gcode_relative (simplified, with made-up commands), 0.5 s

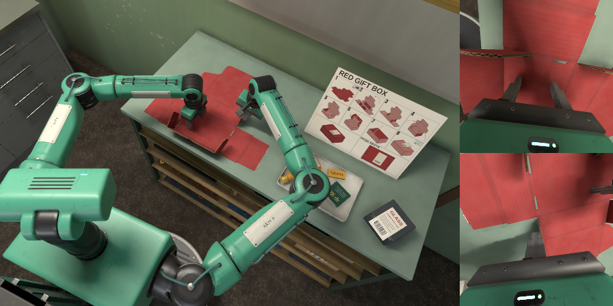R 706 -144 56, 2 19 -98, 12 97 19, 0. L 626 38 15, 0 0 -100, 99 -11 0, 62. Base. Camera 32 -320 1060, 44 15 -88, 41 -91 5

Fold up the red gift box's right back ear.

T1 G91 G1 X4.2 Y39.1 Z-38.3 A2.2 B-0.1 C0.0 S0.4
T2 G91 G1 X0.1 Y0.4 Z-0.1 A0.0 B0.0 C0.0 S62.1
